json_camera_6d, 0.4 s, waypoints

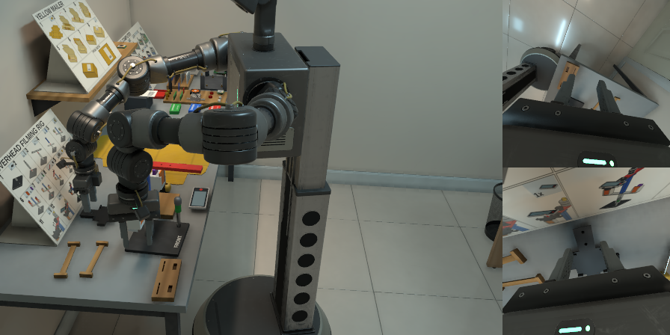R -528 117 1661, -3 86 50, 6 -50 86, 52. L -264 169 1175, -4 86 51, -98 7 -19, 42. Base. Camera 1002, 4 -86 -50
{"right": {"position": [-0.528, 0.117, 1.661], "rotation": [-0.998, -0.054, 0.034, 0.056, -0.500, 0.864], "gripper": 0.052}, "left": {"position": [-0.264, 0.169, 1.175], "rotation": [0.203, 0.501, -0.841, -0.978, 0.073, -0.193], "gripper": 0.042}, "base": [0.000, 0.000, 0.000]}

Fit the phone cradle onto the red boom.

{"right": {"position": [-0.530, 0.148, 1.677], "rotation": [-0.998, -0.057, 0.030, 0.055, -0.496, 0.867], "gripper": 0.052}, "left": {"position": [-0.264, 0.168, 1.175], "rotation": [0.204, 0.501, -0.841, -0.978, 0.074, -0.193], "gripper": 0.042}, "base": [0.000, 0.000, 0.000]}
